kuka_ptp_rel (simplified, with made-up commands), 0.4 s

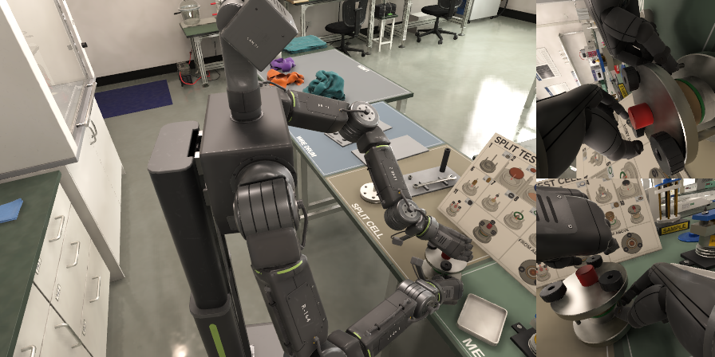R joints 7 28 -34 94 20 -22 74, 521 -89 39, 26 76 -59, 95 -31 1, 0, tips 12 33 104, 14 44 105, 5 38 53, -9 36 47, -18 35 43. L joints 72 11 -115 86 -4 -53 40, 580 -51 97, 77 28 -57, -34 94 0, 23, tips 13 -15 104, 13 -64 105, 5 -37 62, -8 -34 55, -18 -33 50. Torso joints 850. Base. Camera 76 -643 852, 1 80 -60, 99 -7 -8

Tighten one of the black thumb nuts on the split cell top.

L: PTP_REL {A1 -0.46, A2 -0.46, A3 -0.07, A4 -0.92, A5 0.11, A6 0.17, A7 -0.37}
L: GRIP(15.1)
L: SET_thumb({thumb_x -0.1, thumb_y -5.3, thumb_z 0.0})
L: SET_index({index_x 0.0, index_y 4.2, index_z 0.0})
